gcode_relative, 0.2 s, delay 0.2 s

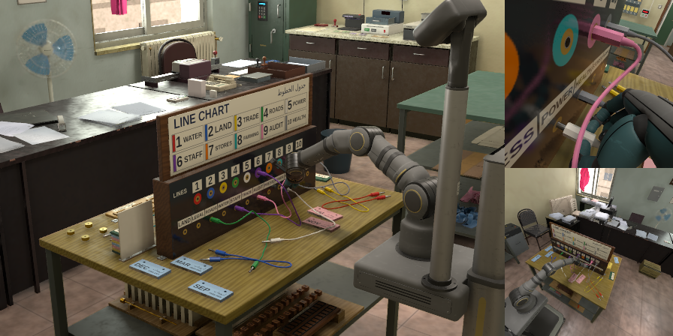R 680 -210 67, 53 0 -85, 1 -100 1, 3, tips 15 27 90, 15 50 91, 6 36 58. Base. Camera -658 1678 942, 59 -74 -32, -79 -62 -1

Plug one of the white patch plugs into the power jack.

G91 G1 X8.0 Y0.1 Z0.2 A0.0 B0.0 C0.0 S0.0
M100 (thumb) 1.3 6.5 -5.1
M100 (index) 2.0 -4.9 -4.8
